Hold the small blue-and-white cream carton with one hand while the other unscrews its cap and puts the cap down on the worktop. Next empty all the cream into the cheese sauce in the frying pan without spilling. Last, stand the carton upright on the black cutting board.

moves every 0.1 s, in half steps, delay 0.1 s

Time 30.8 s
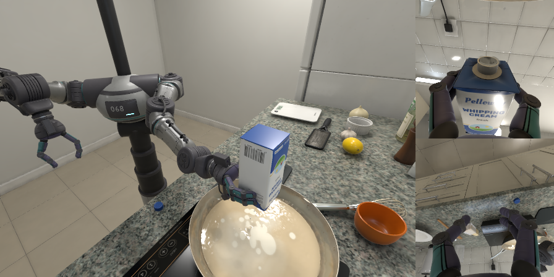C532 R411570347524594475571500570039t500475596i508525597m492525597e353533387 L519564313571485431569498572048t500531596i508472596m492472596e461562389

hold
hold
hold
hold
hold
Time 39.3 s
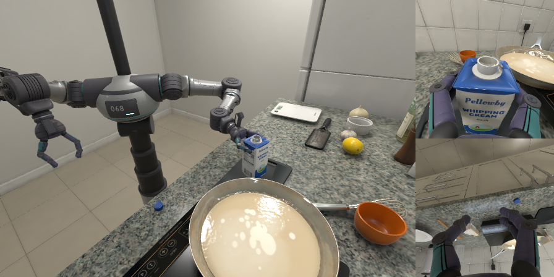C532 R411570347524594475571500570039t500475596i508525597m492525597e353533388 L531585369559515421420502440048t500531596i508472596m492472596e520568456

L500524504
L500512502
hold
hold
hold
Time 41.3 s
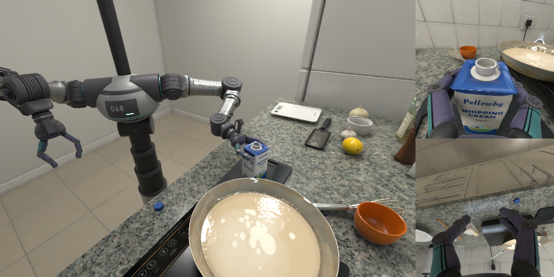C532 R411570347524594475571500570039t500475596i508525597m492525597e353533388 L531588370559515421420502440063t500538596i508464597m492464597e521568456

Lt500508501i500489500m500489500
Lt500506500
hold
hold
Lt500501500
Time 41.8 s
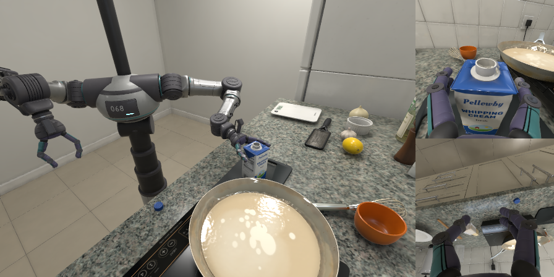C532 R411570347524594475571500570039t500475596i508525597m492525597e353533388 L531588370559515421420502440083t500547596i508453597m492453597e521568456

hold
hold
hold
hold
hold
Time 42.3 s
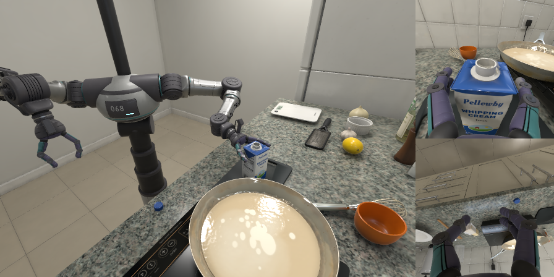C532 R411570347524594475571500570039t500475596i508525597m492525597e353533388 L531588370559515421420502440083t500548596i508453597m492453597e521568456

hold
hold
L498498502
L494490508
L489476515
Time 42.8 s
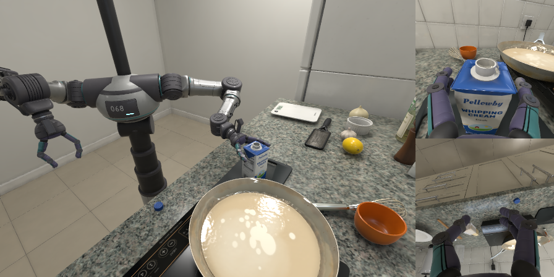C532 R411570347524594475571500570039t500475596i508525597m492525597e353533388 L531587370559515421420502440083t500548596i508453597m492453597e520569456

L483456523
L481440527
L483430523
L489428515
L493440510
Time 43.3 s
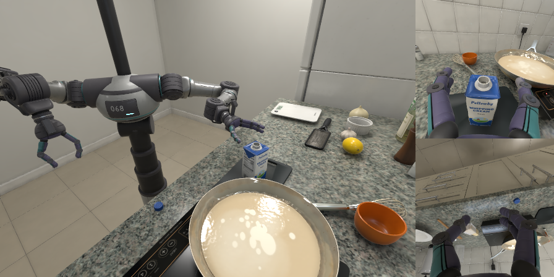C532 R411570347524594475571500570039t500475596i508525597m492525597e353533388 L527572376559515421420502440083t500548596i508453597m492453597e519573462

L496456508
L496474504
hold
hold
hold
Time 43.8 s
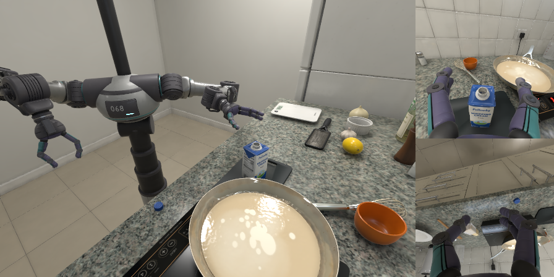C532 R411570347524594475571500570039t500475596i508525597m492525597e353533388 L526566377559515421420502440083t500548596i508453597m492453597e519572461

hold
hold
hold
hold
hold
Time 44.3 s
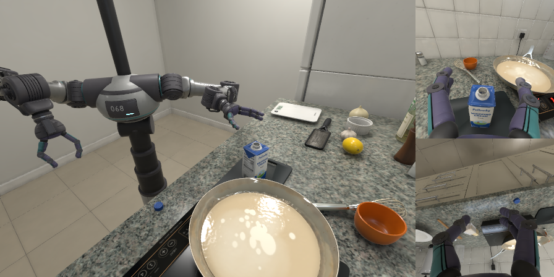C532 R411570347524594475571500570039t500475596i508525597m492525597e353533388 L526566377559515421420502440083t500548596i508453597m492453597e519572461

hold
hold
hold
hold
hold
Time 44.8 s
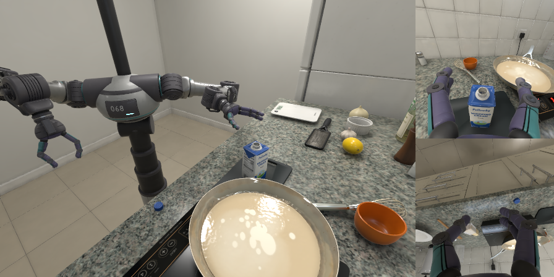C532 R411570347524594475571500570039t500475596i508525597m492525597e353533388 L526566377559515421420502440083t500548596i508453597m492453597e519572461

hold
hold
hold
hold
hold
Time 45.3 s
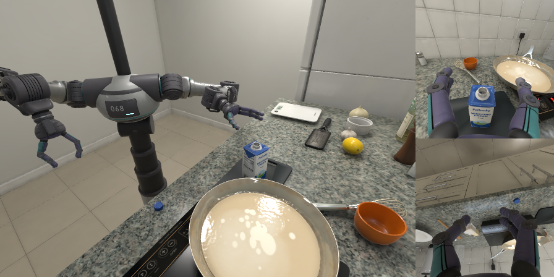C532 R411570347524594475571500570039t500475596i508525597m492525597e353533388 L526566377559515421420502440083t500548596i508453597m492453597e519572461

done
